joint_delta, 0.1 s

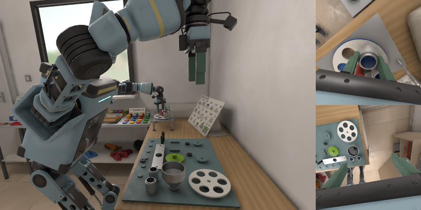R joints 154 34 -103 54 110 -114 20, 569 -348 493, 0 0 -100, 0 -100 0, 110. L joints 134 82 -119 69 -84 79 -65, 425 681 140, 0 1 -100, 77 63 1, 46. Torso joints 403. Base. Camera 486 -794 517, -6 98 -21, 100 5 -4

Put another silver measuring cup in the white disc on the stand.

R501500500499500500499500 L499500500500500499500510
